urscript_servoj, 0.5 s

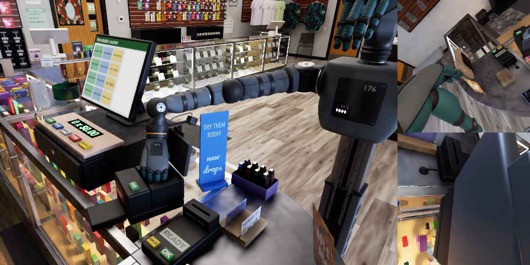R joints 80 36 -73 23 100 -73 -67, 575 -352 49, -8 -17 -98, 65 74 -18, 10, tips 15 29 124, 15 64 125, 6 44 74, -10 40 66, -21 39 59. L joints 152 17 -86 85 -66 103 -108, 324 -3 461, 0 0 -100, -100 0 0, 96, tips 15 12 123, 21 -106 124, 4 -106 125, -13 -107 122, -28 -104 102. Torso joints 844. Camera 979 171 517, -67 -62 -42, -69 73 2
servoj([1.3956, 0.6247, -1.2732, 0.4091, 1.7416, -1.2667, -1.1733]) # right
rq_move(229) # right
set_thumb([0.015, 0.029, 0.124]) # right
set_index([0.015, 0.064, 0.125]) # right
set_middle([0.006, 0.044, 0.074]) # right
set_ring([-0.010, 0.040, 0.066]) # right
set_little([-0.021, 0.039, 0.059]) # right
servoj([2.6575, 0.2892, -1.4928, 1.4840, -1.1579, 1.7991, -1.8812]) # left
rq_move(0) # left
set_thumb([0.015, 0.012, 0.123]) # left
set_index([0.021, -0.106, 0.124]) # left
set_middle([0.004, -0.106, 0.125]) # left
set_ring([-0.013, -0.107, 0.122]) # left
set_little([-0.028, -0.104, 0.102]) # left
set_torso([0.844])

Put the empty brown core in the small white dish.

servoj([1.3939, 0.6236, -1.2795, 0.4135, 1.7357, -1.2722, -1.1654]) # right
rq_move(245) # right
set_thumb([0.015, 0.033, 0.124]) # right
set_index([0.016, 0.060, 0.125]) # right
set_middle([0.006, 0.043, 0.075]) # right
set_ring([-0.010, 0.041, 0.066]) # right
set_little([-0.021, 0.039, 0.060]) # right
servoj([2.6584, 0.2877, -1.4921, 1.4825, -1.1572, 1.7998, -1.8813]) # left
